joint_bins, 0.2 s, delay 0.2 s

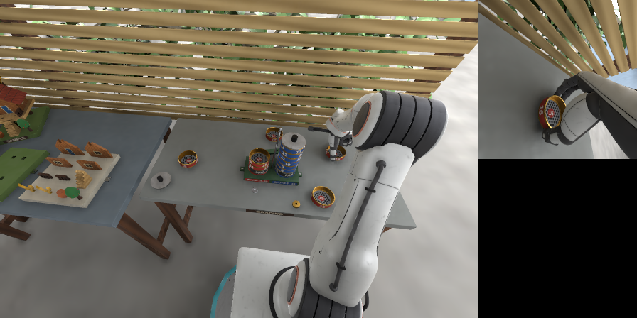R joints 15 35 98 -66 25 49, 708 -245 30, -10 -25 -96, 91 -41 1, 87, tips 22 10 177, 34 118 178, 9 119 178, -14 57 94, -30 56 85. Torso joints 475. Base. Camera 18 165 736, 63 8 -77, 12 -99 0

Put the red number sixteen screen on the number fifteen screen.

128 128 128 128 128 127 129 129 136 126 128 125 127 128 125 126 128 128 127 128 129 127 128 128 128 128
